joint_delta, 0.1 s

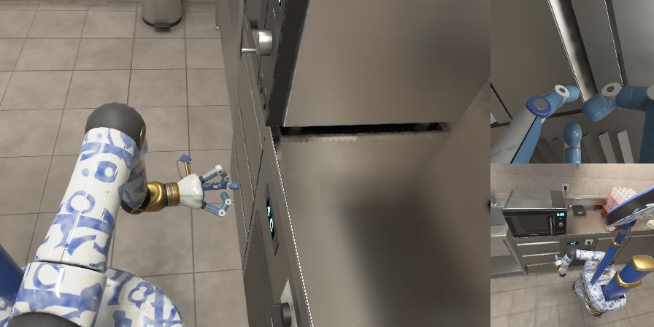R joints -78 76 6 97 -110 85 -138, 355 452 121, 98 17 -13, 22 -75 63, 10, tips 0 0 147, 17 10 109, -16 9 109. Torso joints 297. Camera 249 -152 965, 13 62 -77, 99 -12 8

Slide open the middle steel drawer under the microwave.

R502499498500498498500500t500500500i500500500m500500500
